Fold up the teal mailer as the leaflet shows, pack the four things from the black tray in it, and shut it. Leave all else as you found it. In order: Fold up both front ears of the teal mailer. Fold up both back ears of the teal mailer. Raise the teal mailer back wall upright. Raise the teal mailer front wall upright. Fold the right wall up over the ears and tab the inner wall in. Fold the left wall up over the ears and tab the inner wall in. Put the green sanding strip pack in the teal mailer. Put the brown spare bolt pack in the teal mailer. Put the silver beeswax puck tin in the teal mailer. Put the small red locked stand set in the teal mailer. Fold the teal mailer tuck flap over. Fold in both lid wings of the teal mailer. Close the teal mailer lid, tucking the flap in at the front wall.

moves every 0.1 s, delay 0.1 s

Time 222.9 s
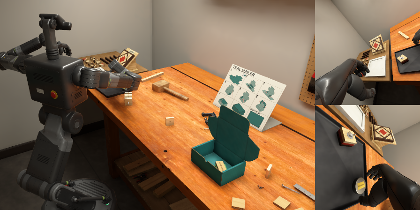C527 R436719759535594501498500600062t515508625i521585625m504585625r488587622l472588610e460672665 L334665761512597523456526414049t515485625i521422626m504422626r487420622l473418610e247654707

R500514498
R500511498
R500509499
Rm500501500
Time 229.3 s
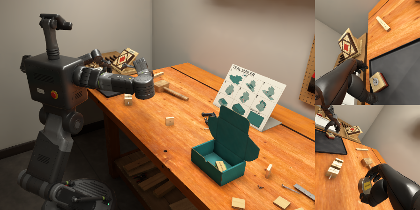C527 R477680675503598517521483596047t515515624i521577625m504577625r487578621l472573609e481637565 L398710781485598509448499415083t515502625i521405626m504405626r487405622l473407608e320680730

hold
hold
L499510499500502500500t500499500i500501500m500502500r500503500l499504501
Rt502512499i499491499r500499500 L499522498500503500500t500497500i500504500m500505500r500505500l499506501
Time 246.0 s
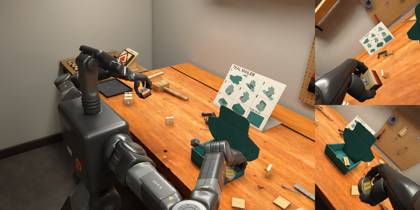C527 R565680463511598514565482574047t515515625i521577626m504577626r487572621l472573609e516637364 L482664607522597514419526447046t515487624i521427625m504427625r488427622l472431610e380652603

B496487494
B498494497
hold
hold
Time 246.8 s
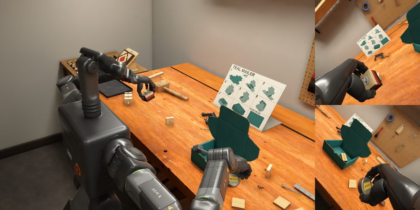C527 R566680458511598513566482573047t515515625i521577626m504577626r487572621l472573609e515637360 L485665603522597514419526448046t515487624i521427625m504427625r488427622l472431610e382652600

R503512545493497497500
R504516562491497496500
R506516563490497495500
R504516564490496495500
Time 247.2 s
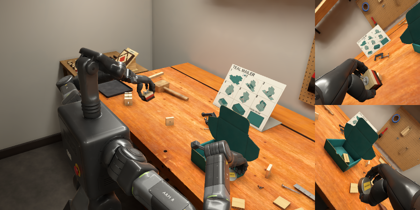C527 R566684470514599507564486576047t515515625i521577626m504577626r487572621l472573609e530649371 L485665602522596514419526448046t515487624i521427625m504427625r488427622l472431610e382652600

R503516562490496495500e545532573
R502516561490496495500e536524574
R503515561490496494500e529516574
R503516561491496495500
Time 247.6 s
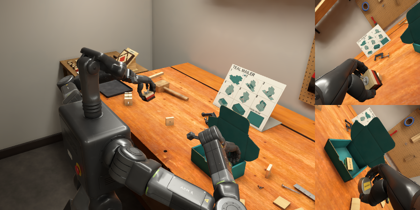C527 R567691496521597493559493581047t515515625i521577626m504577626r487572621l472573609e550665407 L485665603522597514419526448046t515487624i521427625m504427625r488427622l472431610e382652600

R504517560491496495500
R506519555492497495500
R510520548493497496500
R513519533
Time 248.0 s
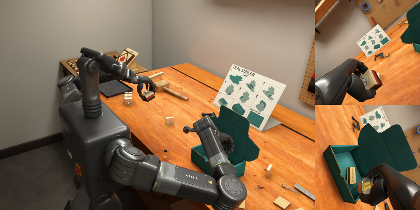C527 R568697516528595484555498584047t515515625i521577626m504577626r487572621l472573609e553667427 L485665603522597514419526448046t515487624i521427625m504427625r488427622l472431610e382652600

R513516520499499499500
R509510506
hold
hold
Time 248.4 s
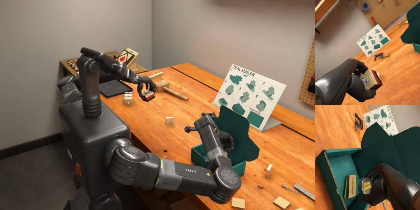C527 R573703526530593480554501584047t515515625i521577626m504577626r487572621l472573609e552670437 L485665603522597514419526448046t515487624i521427625m504427625r488427622l472431610e382652600

hold
hold
hold
hold
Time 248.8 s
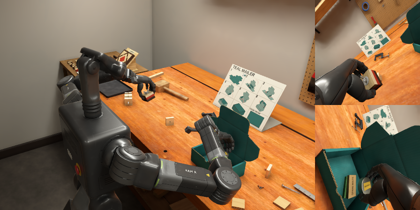C527 R573703526530593481554500584047t515515625i521577626m504577626r487572621l472573609e552670437 L485665603522597514419526448046t515487624i521427625m504427625r488427622l472431610e382652600

R501499498
R501499498
hold
hold
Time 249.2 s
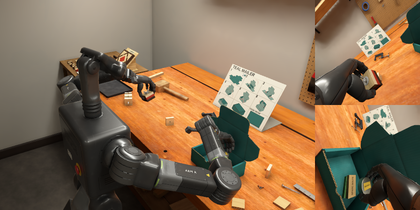C527 R573704526530594481554500584047t515515625i521577626m504577626r487572621l472573609e552670437 L485665603522597514419526448046t515487624i521427625m504427625r488427622l472431610e382652600

hold
R498509499
R497520499500500499500
R497527499
R499526499
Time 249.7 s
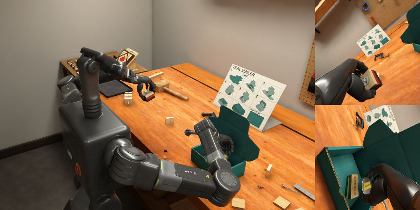C527 R572710526531593481554500584047t515515625i521577626m504577626r487572621l472573609e551673436 L485665603522597514419526448046t515487624i521427625m504427625r488427622l472431610e382652600

R500521499500500500500
R500518499e498505499
R500512499
R500507498
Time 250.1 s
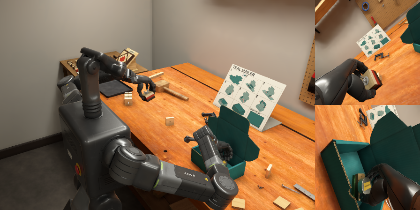C527 R572717526530593481554500584047t515515625i521577626m504577626r487572621l472573609e550675436 L485665603522597514419526448046t515487624i521427625m504427625r488427622l472431610e382652600

hold
R499502498
hold
hold
Rt500506499i500496499m500498499 L515506485500501502500e533526506
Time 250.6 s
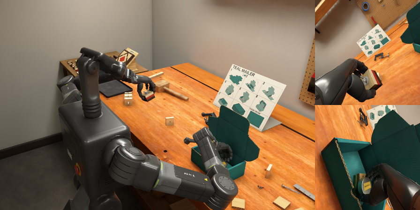C527 R572718526531593481554499584047t515515625i520577626m504577626r487572621l472573609e550676436 L485665603522597514419526448046t515487624i521427625m504427625r488427622l472431610e382652600

Rt500501500i501500500m500499500 L530512471500501504500e563543510
Rt500499500i500501500m500501500r500501500l500501500 L543516460501502505500e581543509
R501500499t500498500i500502500m500502500r500502500l500502500 L544516459502502506500e579530502
R500489498t500498500i500503500m500503500r500503500l500503500 L544517458502502506500e576523495
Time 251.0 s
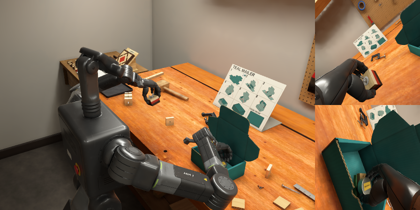C527 R572718526531593481554499584049t515513625i520577625m504578626r487573621l472573609e550676436 L496670593518597514417522449046t515487624i521427625m504427625r488427622l472431610e408666604

R499476497t500498500i500504500m500503500r500504500l500504500 L543517458501502506500
R497463492t500493500i500508500m500508500r500512500l500513500 L542517458501502505500
R495459484502501501500t500493500i500509500m500509500r500513500l500515500 L541516458501502505500
R493463470504502502500i501507500r500511500 L541516458501502505500
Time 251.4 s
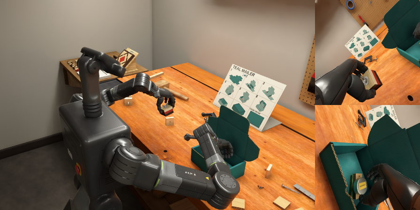C527 R572711525531593481554500584056t515510625i520582625m504582626r487578621l472579609e551673435 L511676580511598514414517451046t515487624i521427625m504427625r488427622l472431610e429671601

R493469457506503503500 L541516458501502505500
R494476447508503504500 L541517458501502505500
R494478444508503504500 L542517458501502505500
R494480444508503504500e486485436 L541517460501502505500e544499469
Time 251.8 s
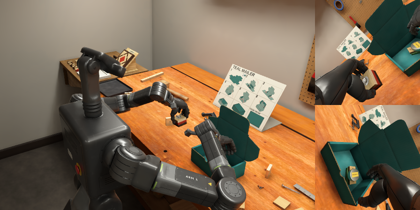C527 R570698509526596488557495582069t515505624i521588625m504589626r487589621l472591609e551668414 L530684564503599515412510454046t515487624i521427625m504427625r488427622l472431610e455675589

R494479444508503504500 L541517460500502505500e542497467
R494480444508504505500 L540517461500502504500e539495466
R493480445508504505500 L540517461500503504500e537488468
R493479445508504504500 L540519468501502504500e532486470
